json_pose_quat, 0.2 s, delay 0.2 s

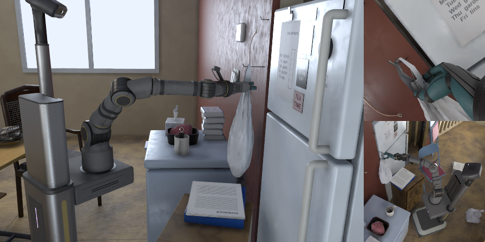R 522 -427 1271, 95 30 -7, 30 -96 0, 18, tips 14 22 105, 19 51 105, 4 54 104. Camera -647 -1139 1465, 71 66 -25, 68 -73 1
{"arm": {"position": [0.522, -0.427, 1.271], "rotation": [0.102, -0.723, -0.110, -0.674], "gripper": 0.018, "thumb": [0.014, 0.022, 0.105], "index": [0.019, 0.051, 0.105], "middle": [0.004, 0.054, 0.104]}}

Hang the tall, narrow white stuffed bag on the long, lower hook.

{"arm": {"position": [0.522, -0.427, 1.269], "gripper": 0.004, "thumb": [0.020, 0.055, 0.091], "index": [0.017, 0.031, 0.096], "middle": [0.003, 0.046, 0.101]}}
